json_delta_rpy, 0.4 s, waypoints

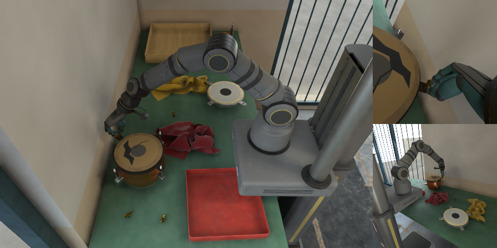R 612 -44 163, 4 -10 -99, 91 41 -1, 6, tips 13 30 103, 18 50 105, 3 47 104. Base. Camera 338 648 945, 1 -69 -73, -100 -2 0

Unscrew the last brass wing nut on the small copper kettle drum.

{"arm": {"position": {"x": 0.5, "y": 2.3, "z": 1.4}, "rotation": {"roll": -10.4, "pitch": -5.5, "yaw": 62.0}, "grip": 0.06, "thumb": {"thumb_x": -0.4, "thumb_y": 1.2, "thumb_z": 0.1}, "index": {"index_x": -0.7, "index_y": -2.2, "index_z": -0.6}, "middle": {"middle_x": 0.0, "middle_y": 1.5, "middle_z": 0.6}}, "base": {"forward": 0.0, "left": -0.5, "turn_left": 0.0}}
